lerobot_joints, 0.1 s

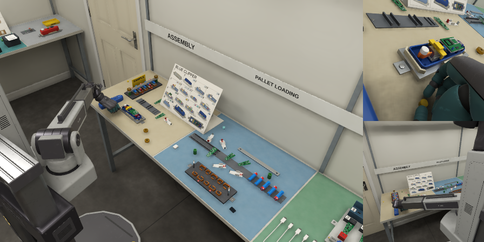R joints -40 76 193 -38 -84 122, 631 331 820, 16 6 -99, 32 -95 0, 2, tips 17 33 104, 18 63 104, 7 36 86, -8 31 78, -18 32 70. Torso joints 682. Base. Camera -373 -975 2065, 61 45 -65, 59 -81 -1
{"j1.pos": -40.0, "j2.pos": 75.7, "j3.pos": 193.3, "j4.pos": -37.8, "j5.pos": -83.9, "j6.pos": 121.7, "grip.pos": 2, "thumb_x.pos": 17.4, "thumb_y.pos": 32.5, "thumb_z.pos": 104.0, "index_x.pos": 18.3, "index_y.pos": 62.8, "index_z.pos": 104.4, "middle_x.pos": 6.7, "middle_y.pos": 36.0, "middle_z.pos": 86.0, "ring_x.pos": -8.4, "ring_y.pos": 31.2, "ring_z.pos": 77.8, "little_x.pos": -18.0, "little_y.pos": 31.9, "little_z.pos": 69.8, "t1.pos": 682.0, "forward.pos": 0.0, "left.pos": 0.0, "turn_left.pos": 0.0}

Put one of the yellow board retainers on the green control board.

{"j1.pos": -40.0, "j2.pos": 75.7, "j3.pos": 192.6, "j4.pos": -37.8, "j5.pos": -83.9, "j6.pos": 121.7, "grip.pos": 0, "thumb_x.pos": 17.3, "thumb_y.pos": 35.3, "thumb_z.pos": 103.7, "index_x.pos": 18.4, "index_y.pos": 59.7, "index_z.pos": 103.9, "middle_x.pos": 5.7, "middle_y.pos": 36.1, "middle_z.pos": 86.5, "ring_x.pos": -8.7, "ring_y.pos": 30.8, "ring_z.pos": 76.4, "little_x.pos": -17.6, "little_y.pos": 32.2, "little_z.pos": 70.0, "t1.pos": 682.1, "forward.pos": -0.1, "left.pos": 0.1, "turn_left.pos": 0.0}
